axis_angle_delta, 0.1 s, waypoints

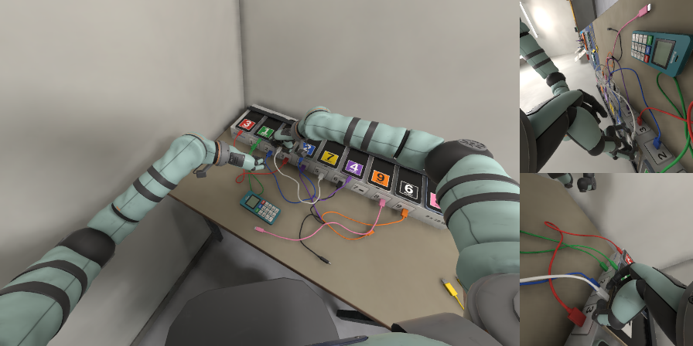R 598 -165 827, 9 -5 -99, 67 74 3, 11, tips 14 23 91, 14 58 92, 6 36 57. L 515 -65 891, 62 -52 -59, 61 79 -5, 10, tips 14 -23 90, 15 -55 91, 5 -36 62. Base. Head -9 46. Camera 153 -12 1331, 57 -10 -82, -15 -99 2

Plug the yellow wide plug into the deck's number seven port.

right position: -4.1 3.1 4.0; rotation: 0.90 -0.20 0.39 0.5; gripper: 1.3; thumb: 0.0 -0.2 -0.1; index: 0.0 0.0 0.0; middle: 0.0 0.0 0.5
left position: -0.8 1.1 0.2; rotation: -0.15 0.66 -0.74 0.3; gripper: 1.2; thumb: 0.0 0.2 0.1; index: 0.0 -0.2 0.1; middle: 0.0 0.0 0.0
base: 0.0 0.0 0.0
head: 0.0 -0.3
